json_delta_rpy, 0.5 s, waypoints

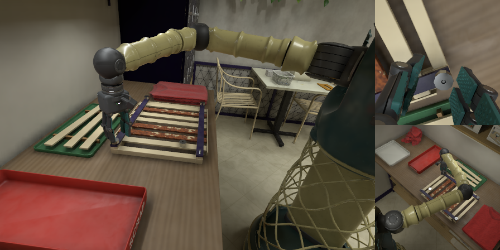R 728 -603 86, -1 0 -100, 100 6 -1, 46. Base. Camera 971 -38 457, -62 -61 -49, -73 68 8

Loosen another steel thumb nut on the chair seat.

{"arm": {"position": {"x": 10.1, "y": -7.8, "z": 0.2}, "rotation": {"roll": -0.4, "pitch": -0.1, "yaw": -6.0}}, "base": {"forward": 0.1, "left": 0.0, "turn_left": 0.0}}
